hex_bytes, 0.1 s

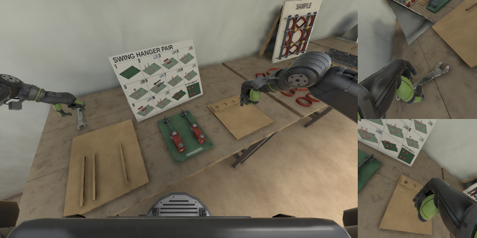R 269 342 371, 2 100 -1, -24 2 97, 0, tips 21 44 80, 17 47 124, 6 44 75, -10 40 66, -22 38 60. L -515 445 409, 1 100 1, -86 2 -52, 19, tips 17 -23 107, 17 -70 108, 6 -44 74, -10 -41 63, -22 -39 58. Base. Head 0 50. Camera 463, 0 77 64, 100 0 0

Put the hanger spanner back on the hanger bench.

800800800800800800FFF8008008008008008008008008008008008008008008008A585D71F800800800D11800800800800800800800800800800800810800800800800800800800800
